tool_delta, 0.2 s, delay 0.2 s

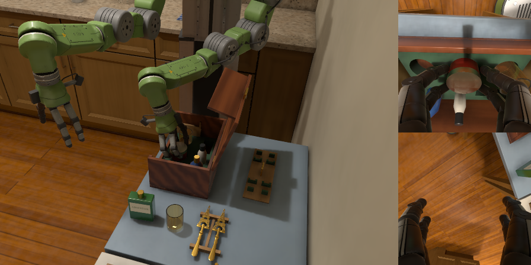R -366 569 749, 0 100 0, 72 0 -70, 126, tips 18 -74 147, 18 74 147, -18 74 147, -18 -74 147. L -45 727 858, 31 95 -8, 25 0 97, 52, tips 18 34 147, 18 -34 146, -18 -34 147, -18 32 146. Base. Camera 1570, 2 61 79, 100 -3 0

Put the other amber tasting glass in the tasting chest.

R500500500 L489502458500500501508t500504500i500496500m500496500r500505500 B500500500
